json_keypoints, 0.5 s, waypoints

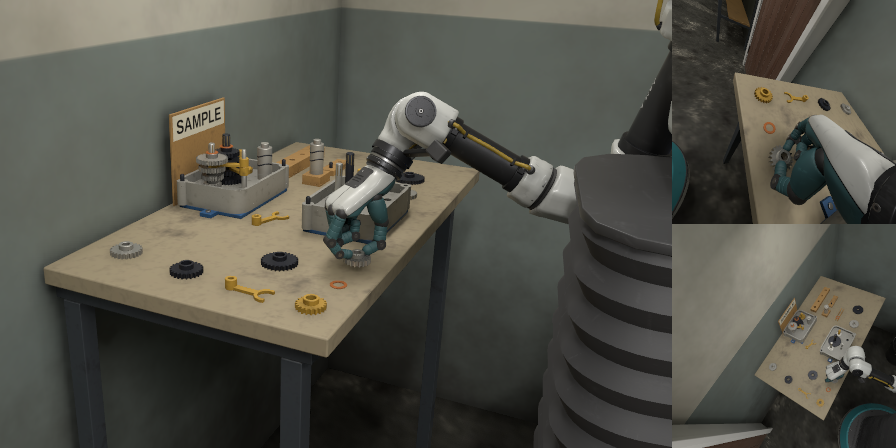R 443 -187 818, -7 7 -100, 75 66 0, 7, tips 19 30 107, 18 62 108, 6 43 67, -9 40 59, -21 40 54. Base. Camera 234 798 1261, 22 -91 -36, -97 -25 4
{"arm": {"points": [451.5, -195.3, 937.8, 433.1, -195.8, 818.5, 453.6, -177.6, 818.4], "thumb": [18.9, 30.2, 106.9], "index": [17.8, 61.7, 108.5], "middle": [6.2, 43.4, 66.7], "ring": [-9.4, 40.2, 59.3], "little": [-21.0, 39.8, 54.0]}, "base": [0.0, 0.0, 0.000]}

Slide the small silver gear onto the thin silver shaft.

{"arm": {"points": [451.5, -195.0, 947.5, 435.7, -193.1, 828.2, 450.7, -179.9, 828.1], "thumb": [19.0, 49.3, 96.8], "index": [21.9, 42.6, 96.8], "middle": [6.3, 43.9, 63.4], "ring": [-10.2, 41.5, 56.6], "little": [-21.4, 41.6, 50.6]}}
